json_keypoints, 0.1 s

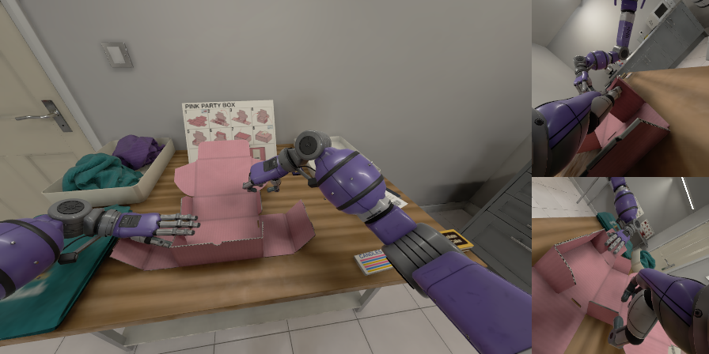R 609 -52 104, 36 7 -93, 2 100 9, 18, tips 17 23 106, 17 68 108, 6 44 75, -10 40 66. L 528 220 14, 17 -42 -89, 11 91 -41, 29, tips 55 -104 75, 25 -143 97, 4 -153 102, -18 -144 98. Base. Camera 189 -12 463, 80 -11 -58, -13 -99 0
{"right": {"points": [565.2, -61.3, 215.5, 608.2, -71.2, 102.4, 609.0, -33.7, 105.6], "thumb": [17.1, 23.2, 106.4], "index": [17.4, 67.9, 107.9], "middle": [6.2, 43.7, 74.5], "ring": [-9.8, 40.3, 66.0]}, "left": {"points": [507.7, 270.4, 120.7, 531.1, 242.1, 3.8, 525.8, 197.4, 24.0], "thumb": [55.2, -104.0, 74.7], "index": [25.5, -143.4, 96.9], "middle": [4.3, -153.3, 102.1], "ring": [-17.7, -144.4, 97.6]}, "base": [0.0, 0.0, 0.000]}

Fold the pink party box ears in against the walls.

{"right": {"points": [570.3, -53.7, 203.8, 615.4, -63.2, 91.6, 616.3, -27.5, 94.6], "thumb": [17.1, 25.2, 106.4], "index": [17.5, 67.1, 108.0], "middle": [5.7, 43.4, 74.0], "ring": [-9.7, 40.3, 65.9]}, "left": {"points": [508.6, 267.4, 106.4, 532.2, 238.0, -8.8, 528.8, 206.5, 3.6], "thumb": [53.2, -104.0, 75.7], "index": [25.6, -128.5, 111.0], "middle": [4.3, -152.6, 102.8], "ring": [-17.7, -144.3, 97.6]}, "base": [0.0, 0.1, 0.000]}
